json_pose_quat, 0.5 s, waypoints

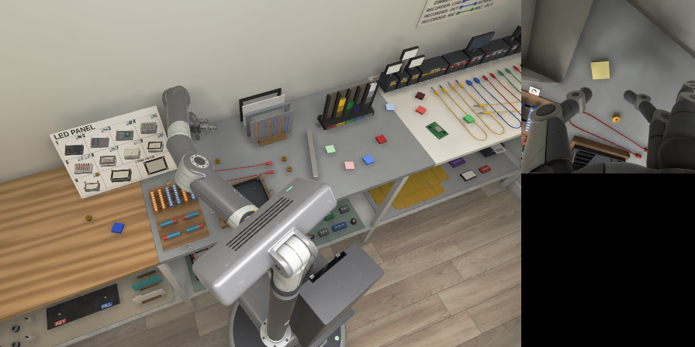R 797 -61 81, 0 -5 -100, 19 -98 4, 56, tips 0 -41 176, 30 122 159, 0 39 178, -30 123 159. Base. Camera -167 292 1334, 43 -33 -84, -61 -79 0
{"arm": {"position": [0.797, -0.061, 0.081], "rotation": [0.022, 0.995, 0.093, -0.004], "gripper": 0.056, "thumb": [0.000, -0.041, 0.176], "index": [0.030, 0.122, 0.159], "middle": [0.000, 0.039, 0.178], "ring": [-0.030, 0.123, 0.159]}, "base": [0.000, 0.000, 0.000]}

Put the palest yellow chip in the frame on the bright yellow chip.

{"arm": {"position": [0.811, -0.049, 0.049], "rotation": [0.005, 0.998, 0.070, -0.001], "index": [0.030, 0.125, 0.156], "middle": [0.000, 0.038, 0.178], "ring": [-0.030, 0.125, 0.157]}}
